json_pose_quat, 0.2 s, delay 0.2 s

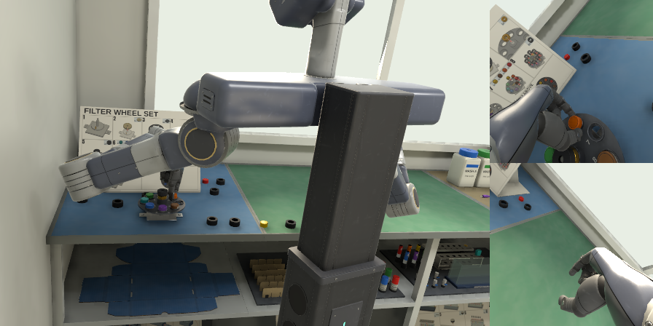R 373 -419 217, 0 0 -100, 100 0 0, 25, tips 15 19 124, 15 75 125, 6 44 74, -10 40 66, -21 39 59. L 526 112 60, 0 0 -100, -81 59 0, 13, tips 15 -27 124, 15 -63 126, 6 -45 63, -10 -43 55, -22 -42 50. Base. Camera -666 556 613, 82 -48 -32, -47 -88 11
{"right": {"position": [0.373, -0.419, 0.217], "rotation": [0.000, -0.707, -0.707, 0.000], "gripper": 0.025, "thumb": [0.015, 0.019, 0.124], "index": [0.015, 0.075, 0.125], "middle": [0.006, 0.044, 0.074], "ring": [-0.010, 0.040, 0.066], "little": [-0.021, 0.039, 0.059]}, "left": {"position": [0.526, 0.112, 0.060], "rotation": [0.000, 0.453, -0.892, -0.002], "gripper": 0.013, "thumb": [0.015, -0.027, 0.124], "index": [0.015, -0.063, 0.126], "middle": [0.006, -0.045, 0.063], "ring": [-0.010, -0.043, 0.055], "little": [-0.022, -0.042, 0.050]}, "base": [0.000, 0.000, 0.000]}

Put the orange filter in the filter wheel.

{"right": {"position": [0.373, -0.418, 0.217], "index": [0.015, 0.074, 0.125]}, "left": {"position": [0.527, 0.111, 0.071], "rotation": [-0.002, 0.454, -0.891, 0.000], "gripper": 0.026, "thumb": [0.015, -0.016, 0.124], "index": [0.015, -0.077, 0.125], "middle": [0.006, -0.043, 0.067], "ring": [-0.010, -0.041, 0.059], "little": [-0.022, -0.041, 0.053]}}
